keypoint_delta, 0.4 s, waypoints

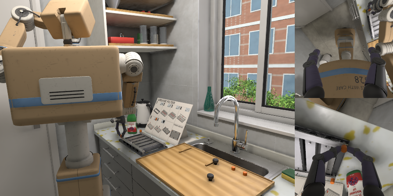R -210 503 1368, 0 100 0, -75 0 66, 12, tips 0 -14 145, 0 14 146. L -414 48 1151, 0 100 0, 98 0 20, 126, tips 0 75 146, 0 -74 147. Base. Camera 552, -1 17 99, 100 4 0

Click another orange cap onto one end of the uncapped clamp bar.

R500501500505499495495499504t500495500i500504500 L500500500500500500500500500
